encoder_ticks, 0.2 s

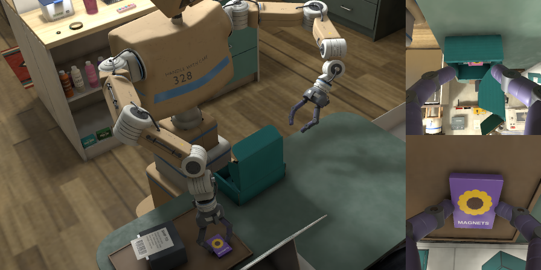R joints 96 27 -126 70 -49 2 55, 541 -322 23, 26 -3 -97, 14 99 0, 43, tips 0 -29 145, 0 31 146. L joints 88 50 -96 89 -51 34 -47, 423 192 130, -5 -72 -70, 100 -7 0, 39, tips 0 28 146, 0 -28 147. Torso joints 411. Base. Camera 1242 -856 1196, -62 46 -64, 66 75 -9
3146,2360,615,2844,1490,2069,2671,43,0,-29,145,0,31,146,3047,2619,956,3061,1471,2429,1514,39,0,28,146,0,-28,147,411,0,0,2048

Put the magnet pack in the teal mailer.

3170,2372,623,2882,1467,2061,2685,29,0,-5,137,0,-5,133,3047,2620,957,3063,1471,2429,1515,39,0,29,146,0,-28,147,411,0,0,2048
